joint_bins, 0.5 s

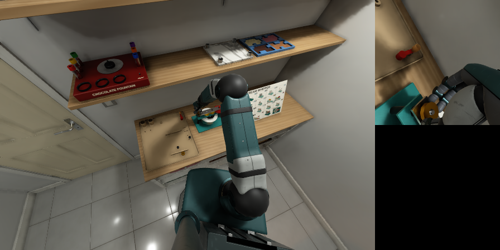R joints -19 54 93 6 -26, 624 196 176, -2 -28 -96, 75 63 -20, 22, tips 15 26 124, 24 66 126, 6 61 125. Torso joints 886. Base. Head 10 58. Camera 8 185 963, 52 9 -85, 17 -99 0

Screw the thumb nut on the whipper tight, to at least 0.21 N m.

128 134 111 155 129 0 130 141 121 127 121 125 128 120 124 128 128 128 128 128 128
